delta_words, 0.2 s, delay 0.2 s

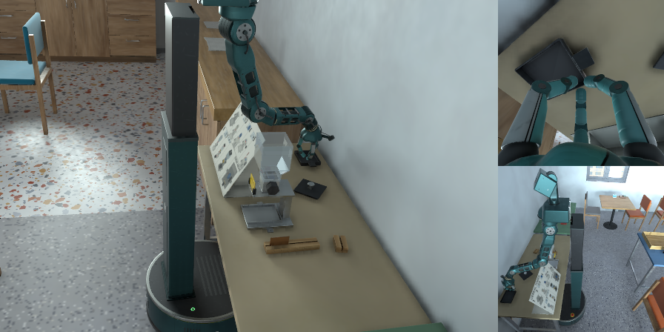R 362 1056 1901, -1 100 6, -75 4 -66, 13, tips 0 -15 152, 13 7 152, -13 7 152. Base. Camera 1114, 4 51 86, 100 -8 0

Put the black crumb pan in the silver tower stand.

R right 1 down 8 away 1 tipaway 0 open 1t500500500i500501500m500500500 B500500500
